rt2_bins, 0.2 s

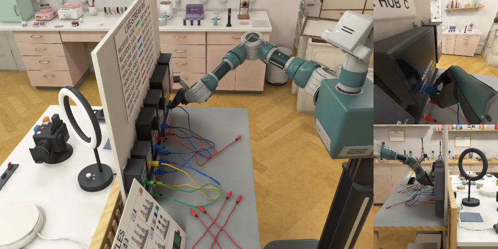R 631 -370 180, 63 -12 -77, -15 -99 4, 5, tips 15 33 124, 15 61 125, 7 45 62, -10 43 56, -22 42 51. Base. Camera 576 896 972, 0 -81 -58, -100 3 -3

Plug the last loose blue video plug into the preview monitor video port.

0 129 129 128 128 129 122 255 128 128 128 128 128 128 128 128 128 128 128 128 128 128 128 128 128 128
